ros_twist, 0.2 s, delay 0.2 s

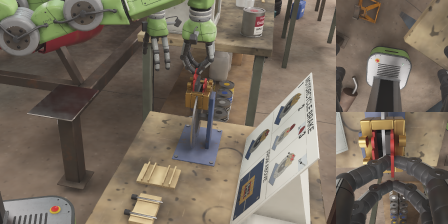R 661 -199 1061, 4 7 -100, -91 42 -1, 0, tips 19 -6 146, 18 8 146, -18 6 146, -18 -4 146. L 580 54 988, 0 0 -100, 15 -99 0, 126, tips 18 74 147, 18 -74 147, -18 -74 147, -18 74 147. Base. Camera 371 -1192 1520, 18 84 -51, 98 -19 3

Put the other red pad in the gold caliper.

right_twist: {linear: {x: 0.003, y: 0.005, z: -0.024}, angular: {x: -0.09, y: 0.03, z: 0.00}}
right_gripper: {position: 0.000}
right_thumb: {thumb_x: 0.000, thumb_y: 0.000, thumb_z: 0.000}
right_index: {index_x: 0.000, index_y: 0.000, index_z: 0.000}
right_middle: {middle_x: 0.000, middle_y: 0.000, middle_z: 0.000}
right_ring: {ring_x: 0.000, ring_y: 0.000, ring_z: 0.000}
left_twist: {linear: {x: 0.000, y: 0.000, z: 0.000}, angular: {x: 0.00, y: 0.00, z: 0.00}}
left_gripper: {position: 0.126}
left_thumb: {thumb_x: 0.000, thumb_y: 0.000, thumb_z: 0.000}
left_index: {index_x: 0.000, index_y: 0.000, index_z: 0.000}
left_middle: {middle_x: 0.000, middle_y: 0.000, middle_z: 0.000}
left_ring: {ring_x: 0.000, ring_y: 0.000, ring_z: 0.000}
cmd_vel: {linear: {x: 0.000, y: 0.000}, angular: {z: 0.00}}
